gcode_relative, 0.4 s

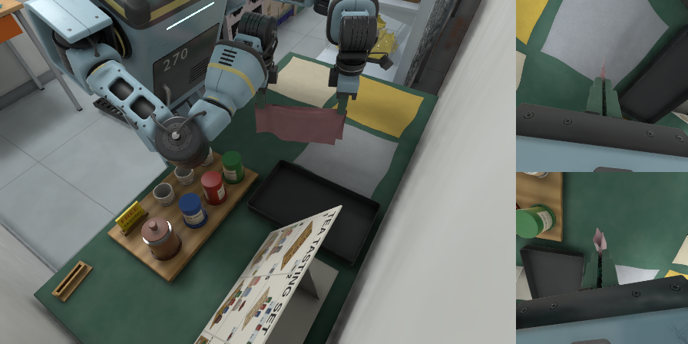R 359 12 181, 0 1 -100, -45 89 1, 3. L 555 113 182, 2 0 -100, 43 -90 1, 2. Base. Camera 777 -524 729, -40 48 -78, 80 60 -4

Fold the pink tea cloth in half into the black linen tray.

T1 G91 G1 X-0.1 Y-0.1 Z-1.0 A0.0 B0.0 C0.0 S0.6
T2 G91 G1 X-0.4 Y0.3 Z-0.7 A0.0 B0.0 C0.0 S0.0
